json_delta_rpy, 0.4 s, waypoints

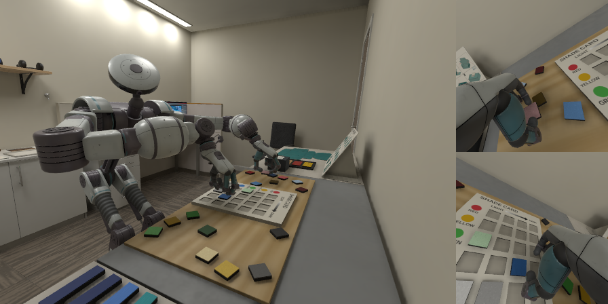R 772 -60 51, -5 1 -100, 97 -25 -5, 26, tips 25 26 133, 25 91 135, 8 54 93. L 794 304 51, 0 0 -100, -97 -22 0, 19, tips 25 -30 134, 26 -84 136, 9 -55 79. Base. Camera 1230 -720 368, -54 82 -19, 83 55 3

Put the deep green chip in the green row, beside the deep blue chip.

{"right": {"position": {"x": -11.7, "y": -136.4, "z": -6.7}, "rotation": {"roll": -0.8, "pitch": -2.3, "yaw": -20.9}, "thumb": {"thumb_x": -0.1, "thumb_y": 0.1, "thumb_z": -0.1}, "index": {"index_x": -0.4, "index_y": -0.2, "index_z": -0.1}, "middle": {"middle_x": 0.0, "middle_y": 0.0, "middle_z": 0.1}}, "left": {"position": {"x": 75.7, "y": -128.1, "z": 0.1}, "rotation": {"roll": -0.1, "pitch": 0.0, "yaw": -2.8}, "grip": 0.03, "thumb": {"thumb_x": 0.0, "thumb_y": -5.0, "thumb_z": -2.3}, "index": {"index_x": 1.0, "index_y": 6.7, "index_z": -2.5}, "middle": {"middle_x": 0.0, "middle_y": 0.0, "middle_z": -0.1}}, "base": {"forward": -0.2, "left": 0.1, "turn_left": 0.0}}
